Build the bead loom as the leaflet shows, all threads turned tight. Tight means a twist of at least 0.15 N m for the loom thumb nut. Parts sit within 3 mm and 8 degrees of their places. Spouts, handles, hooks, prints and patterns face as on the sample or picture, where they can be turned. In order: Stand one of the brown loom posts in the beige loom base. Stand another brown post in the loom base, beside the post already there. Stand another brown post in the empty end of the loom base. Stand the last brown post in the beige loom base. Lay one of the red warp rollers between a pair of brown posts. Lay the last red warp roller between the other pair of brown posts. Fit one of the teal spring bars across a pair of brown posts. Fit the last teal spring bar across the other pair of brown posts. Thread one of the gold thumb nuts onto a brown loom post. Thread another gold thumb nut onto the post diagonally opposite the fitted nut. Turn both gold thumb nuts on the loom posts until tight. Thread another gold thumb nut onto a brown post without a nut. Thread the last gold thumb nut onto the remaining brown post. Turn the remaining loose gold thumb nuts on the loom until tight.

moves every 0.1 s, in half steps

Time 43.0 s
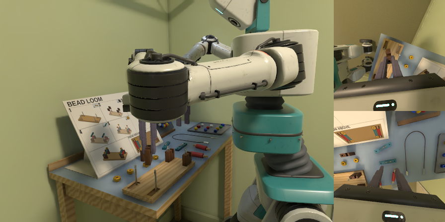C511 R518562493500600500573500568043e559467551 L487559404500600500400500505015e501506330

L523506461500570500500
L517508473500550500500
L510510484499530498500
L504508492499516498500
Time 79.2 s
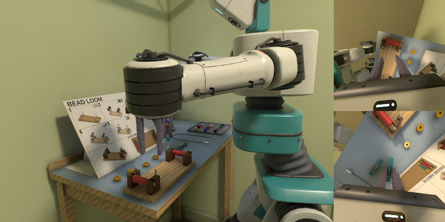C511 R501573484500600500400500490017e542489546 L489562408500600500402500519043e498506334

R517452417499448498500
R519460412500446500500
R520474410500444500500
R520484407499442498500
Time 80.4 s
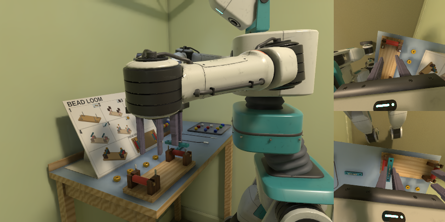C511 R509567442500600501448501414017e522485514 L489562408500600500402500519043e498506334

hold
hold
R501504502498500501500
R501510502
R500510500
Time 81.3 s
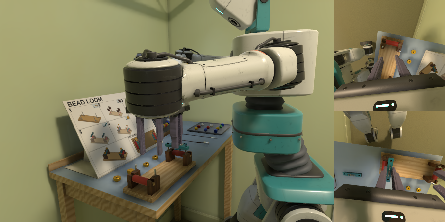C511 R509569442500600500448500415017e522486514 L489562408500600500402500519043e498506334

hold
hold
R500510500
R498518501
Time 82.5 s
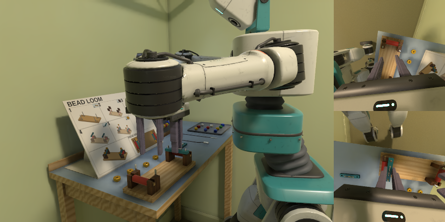C511 R509574442500600500448500415017e521489514 L489562408500600500402500519043e498506334

R500502500499500498526
hold
hold
hold
hold
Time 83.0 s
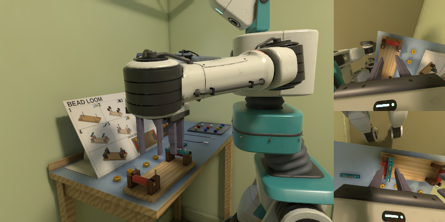C511 R509574442500600500448500415043e521489514 L489562408500600500402500519043e498506334

hold
R500496500
R498480501
R493462503
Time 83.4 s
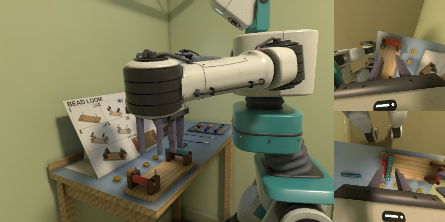C511 R509572442500600500448500415043e522488514 L489562408500600500402500519043e498506334

R479448512
R464440522
R445436531
R432438540 L501500504
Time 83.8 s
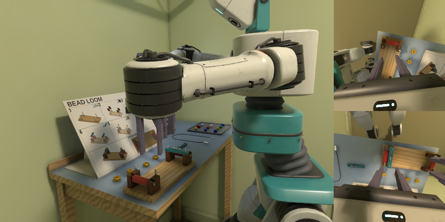C511 R499558447500600499448500415043e524483518 L489562408500600500402500519043e498506334

R423440544 L507502525500504500500
R420440547 L516502549503506500500
R420440547 L522504572504508499500
R421442546 L526506587506508498500
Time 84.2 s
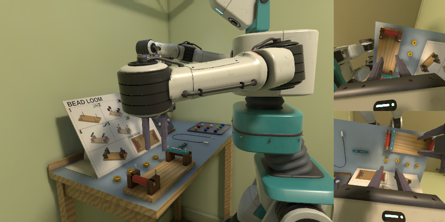C511 R482545458501600499448500415043e525480520 L492562420501600502403500523043e494507342

R423444544 L530506597507510497500e472506579
R427446543 L531506599507510497500e475500584
R438454537 L532506600507510497500
R453466528 L532506600507512497500
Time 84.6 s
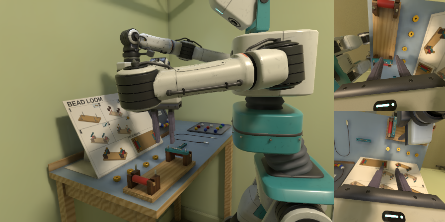C511 R468534467501600499448500415043e525477515 L499564442504600507405502531043e489508361

R473480514 L531506601509510498500
L529508600509510498500
R498500501 L531514599509510498500
L531520596507510499500
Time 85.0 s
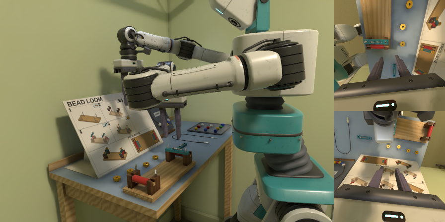C511 R465532468501600500448500415043e524476513 L506566463507599511408502538043e489510380

L530528594507510499500
L529534593509510498500
L526538590509510498500
L524538584507508499500e524514565
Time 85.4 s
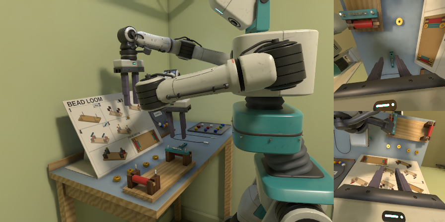C511 R465532468500600500448500415043e524476513 L513574483509598515411501545043e493514397

L521532570507506499500
L516524554506506501500
R499500498 L508514529
L502506509
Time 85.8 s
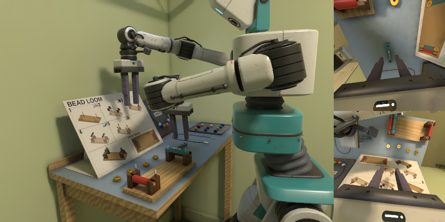C511 R465532468500600500448500415043e524476513 L516578493510598517412500548043e497516407

L498502501
hold
hold
hold
L500516500502500499500
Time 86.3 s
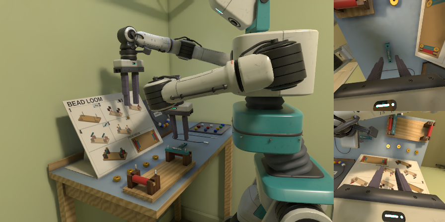C511 R465532468500600500448500415043e524476513 L516578493510598518412500548043e497516407

L501532502
L500538500
L500534500
L500526500
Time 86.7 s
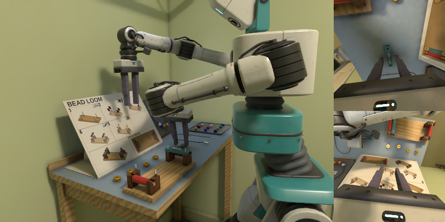C511 R465532468500600500448500415043e524476513 L516586493510598518412500548043e498520406

L500516500
L500508500
hold
hold
L500500500
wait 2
L500500500500500500460
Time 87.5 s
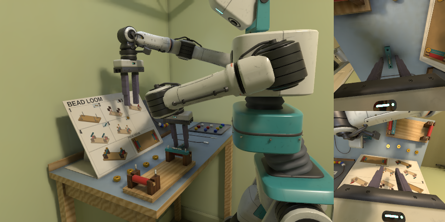C511 R465532468500600500448500415043e524476513 L516588493510598518412500548043e499522406

L500500500500500500460
L500500500500500500460
L500500500500500500460
L500500500500500500480
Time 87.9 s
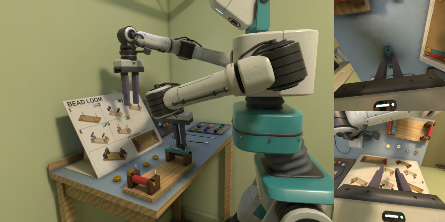C511 R465532468500600500448500415043e524476513 L516588493510598518412500548017e499522406

hold
L499490496500498500500
L497472490500496500500
L492452478497490500500
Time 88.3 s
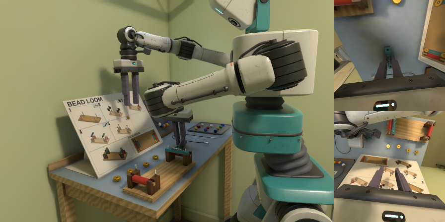C511 R465532468500600500448500415043e524476513 L515584491510598519411500546016e498521405

L487440462497482500500
L482436445497474500500e474466455
L475436430494468499500e472464443
L473444419494462499500e474470433
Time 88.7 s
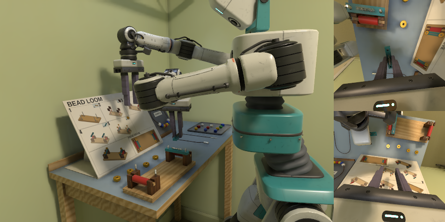C511 R465532468500600500448500415043e524476513 L511571481506598518405500530016e492514396

L472454415494458499500
L470468409494456499500
L469484404494456499500
L466494401497454500500
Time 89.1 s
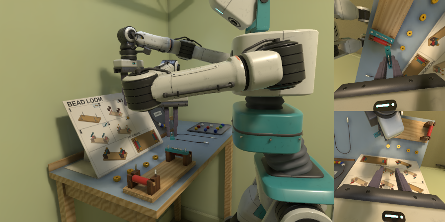C511 R465532468500600500448500415043e524476513 L504564459499599516400500493016e488511378

L465500400497452500500
L467502398497450500500
L467500398498452501500
L464500398500452503500
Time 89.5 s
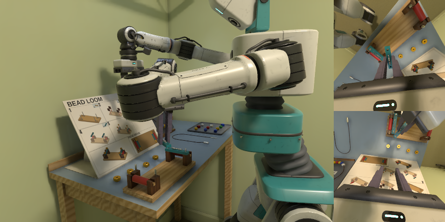C511 R465532468500600500448500415043e524476513 L497564439494599515408500461016e490511356

L464500398500452503500e530490404
L467502398501452502500
L468502400501452502500
L467502406501454502500
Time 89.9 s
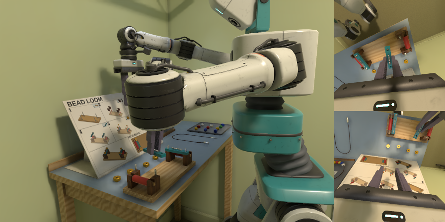C511 R465532468500600500448500415043e524476513 L488564414486598513431500427016e499510334

L471504416503460503500
L478508435503470503500
L487510459501480502500
L491508479500488500500
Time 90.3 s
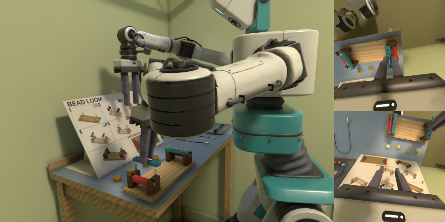C511 R465532468500600500448500415043e524476513 L484566402482598511448500415016e508509321

L495506491
L499504498
hold
hold
hold
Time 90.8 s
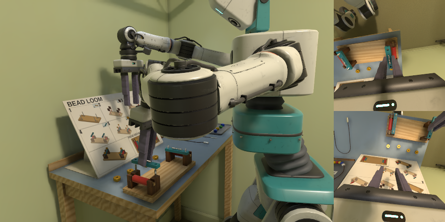C511 R465532468500600500448500415043e524476513 L484566401482598511448500414016e509510321

L500504500500502500500
L498508501
L498510501
L500508500
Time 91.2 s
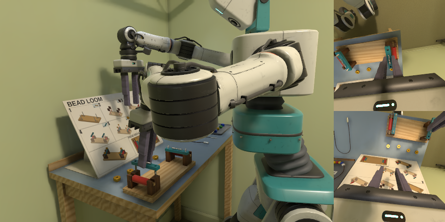C511 R465532468500600500448500415043e524476513 L484568402482598511448500415016e509510321

L502506499
L500506500
L500504500
L500502500
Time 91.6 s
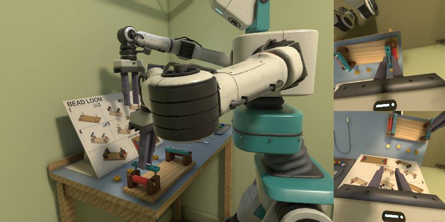C511 R465532468500600500448500415043e524476513 L484569401482598511448500415016e509511321

hold
hold
L500510500
L500518500
L500518500
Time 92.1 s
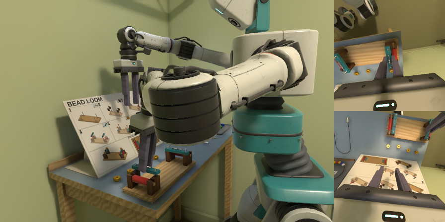C511 R465532468500600500448500415043e524476513 L484571401482598511448500415016e509512321

L500514500
L499514498
L499516498
hold
hold
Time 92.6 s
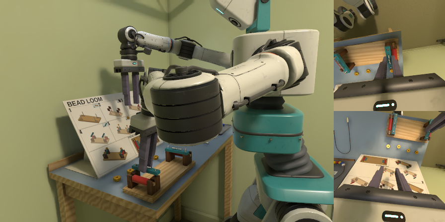C511 R466532468500600500448500415043e524476513 L484571401482598511448500415016e509512320

L499516498500500500510
L499516498500500500506
hold
hold
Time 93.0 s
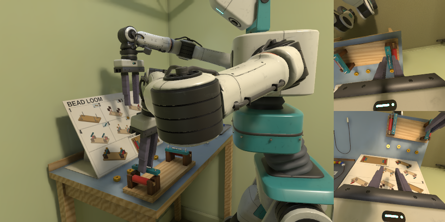C511 R465532468500600500448500415043e524476513 L484573401482598511448500415025e510512320

hold
hold
L501498502
hold
hold
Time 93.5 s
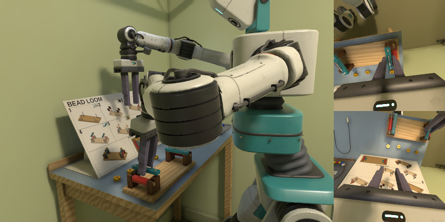C511 R465532468500600500448500415043e524476513 L484573401482598511448500415022e510512320

hold
L500500500500500500520
hold
hold
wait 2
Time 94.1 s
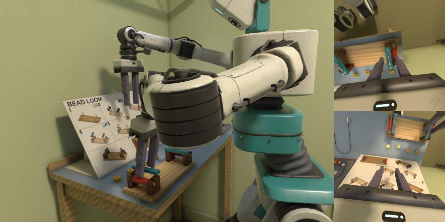C511 R465532468500600500448500415043e524476513 L484573401482598511448500415042e510512320

hold
L500498500
L498484501500496500500
L495468504500490497500
L486464509502476493500e481484518
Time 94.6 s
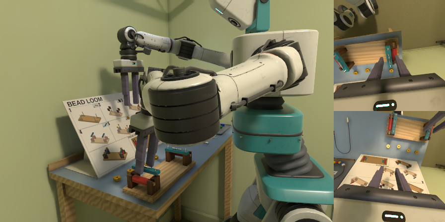C511 R465532468500600500448500415043e524476513 L483570402482598511451501413042e509511321

L473468517504458489500e471486531
L456480525504436486500
L447492533505418483500
L442504537505410483500
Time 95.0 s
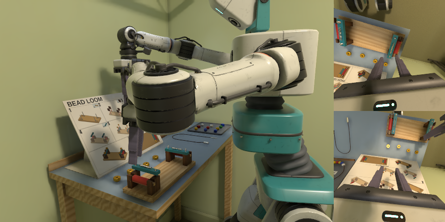C511 R465532468500600500448500415043e524476513 L476565406487599508486506401042e501511331

L441514538502410483500
L442530537499412486500
L447544533497418490500e475514561
L456550525497432493500
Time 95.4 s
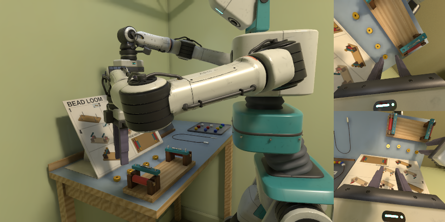C511 R465532468500600500448500415043e524476513 L462571415498600501557502418042e494514346

L465544520499448496500
L480530511499472498500
L493512503
hold
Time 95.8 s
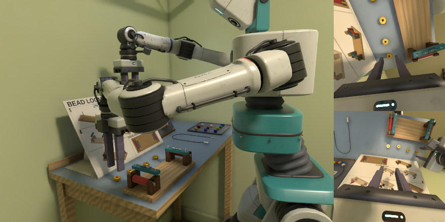C511 R465532468500600500448500415043e524476513 L458577418501600500576499435042e492516352

L500500500501500502500
hold
hold
L514482491500520500493
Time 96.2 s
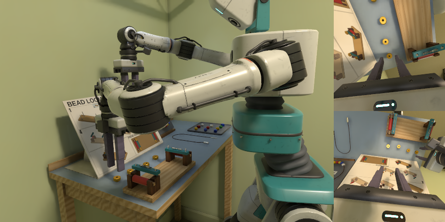C511 R465532468500600500448500415043e524476513 L458578418500600500576500435042e493516351

L527464483500540500500
L538454477500558500500
L546454471500570500500
L550462467499576498500
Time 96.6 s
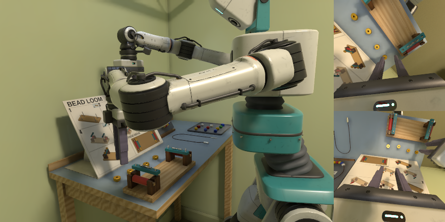C511 R465532468500600500448500415043e524476513 L465569413499600501543501410035e494513344

L553474467499580498500e516482459
L555488469499582498500e519488459
L553498467499580498500e521494460
L549504471499574498500e521498462
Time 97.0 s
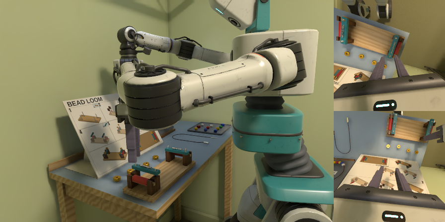C511 R465532468500600500448500415043e524476513 L477565406499600500484500401035e499510335

L541508474499564498500e519500469
L531512480499546498500e515502477
L520516489499530498500
L509522495
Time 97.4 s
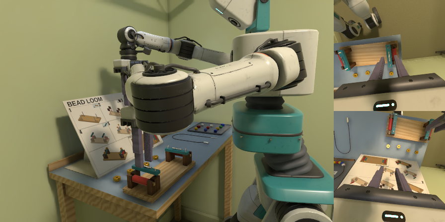C511 R465532468500600500448500415043e524476513 L484568402500600500449500414035e502511329

L503524497500504500500
L500518500
L500512500
hold
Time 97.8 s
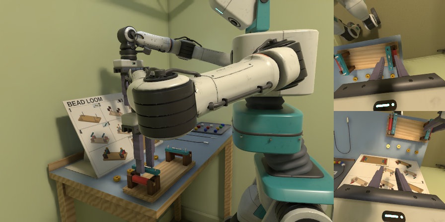C511 R465532468500600500448500415043e524476513 L484572401500600500447500415035e503512329

hold
hold
L500500500500500500464
hold
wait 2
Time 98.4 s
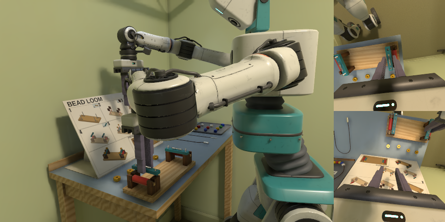C511 R465532468500600500448500415043e524476513 L484572401500600500448500415017e503512329

hold
hold
L498500501
L496500501
L497502500
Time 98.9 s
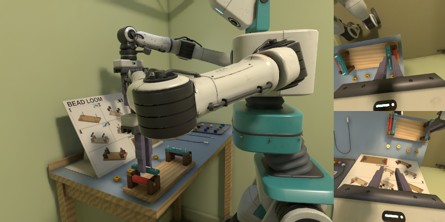C511 R465532468500600500448500415043e524476513 L484572401500600500448500415016e503512329

hold
L502504499
L502508499
L500508500
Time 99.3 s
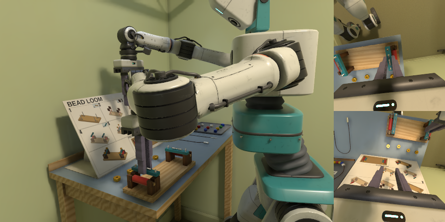C511 R465532468500600500448500415043e524476513 L484573401500600500448500415016e503513329

L500506500
L500506500
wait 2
L500500500500500500526
hold
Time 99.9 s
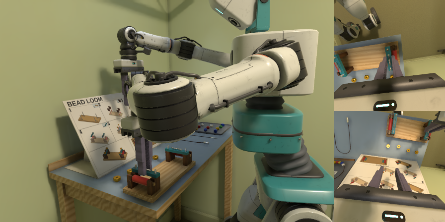C511 R465532468500600500448500415043e524476513 L484574401500600500448500415016e503513329

hold
hold
hold
hold
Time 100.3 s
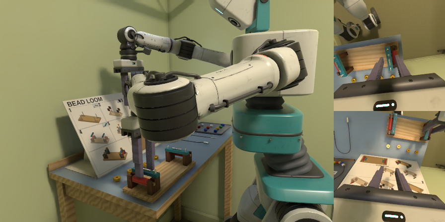C511 R465532468500600500448500415043e524476513 L484574401500600500448500415042e503513329

L500498500500498500500
L497484503500496500500
L491468508500492500500
L474462516500476500500
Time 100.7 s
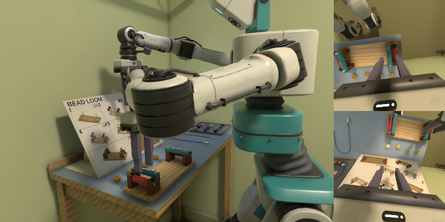C511 R465532468500600500448500415043e524476513 L483571402500600500450500413042e502512330

L455466526500458500500
L437484540500440500500
L424504549500426500500
L424526546500426500500e472508561
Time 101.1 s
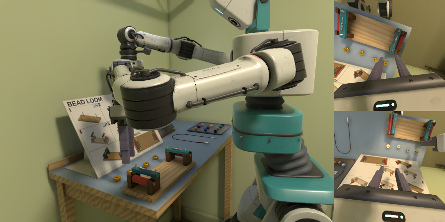C511 R465532468500600500448500415043e524476513 L468567411501600500498500400042e496512341

L432542543500434500500e478510556
L445548534501448502500
L460546524500464503500
L479530512500480503500
